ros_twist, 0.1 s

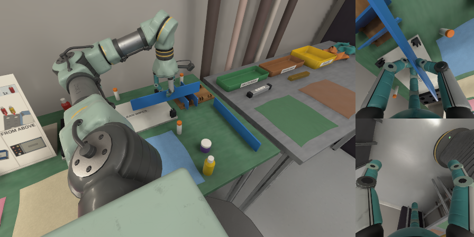R 265 -536 251, 0 0 -100, 0 100 0, 142, tips 0 -82 147, 71 41 147, -71 41 147. L 276 568 136, 0 0 -100, -2 -100 0, 0, tips 0 10 146, 6 -5 144, -4 -5 145. Base. Head 62 45. Camera 62 73 527, 33 62 -71, 88 -47 0

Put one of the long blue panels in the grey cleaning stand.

right_twist: {linear: {x: 0.003, y: 0.000, z: -0.001}, angular: {x: 0.00, y: 0.00, z: 0.00}}
right_gripper: {position: 0.142}
right_thumb: {thumb_x: 0.000, thumb_y: 0.000, thumb_z: 0.000}
right_index: {index_x: 0.000, index_y: 0.000, index_z: 0.000}
right_middle: {middle_x: 0.000, middle_y: 0.000, middle_z: 0.000}
left_twist: {linear: {x: -0.092, y: -0.008, z: -0.021}, angular: {x: 0.00, y: 0.00, z: 0.00}}
left_gripper: {position: 0.033}
left_thumb: {thumb_x: 0.000, thumb_y: 0.000, thumb_z: 0.000}
left_index: {index_x: 0.000, index_y: 0.000, index_z: 0.000}
left_middle: {middle_x: 0.000, middle_y: 0.000, middle_z: 0.000}
cmd_vel: {linear: {x: 0.000, y: 0.000}, angular: {z: 0.00}}
head: {pan: 0.00, tilt: 0.00}
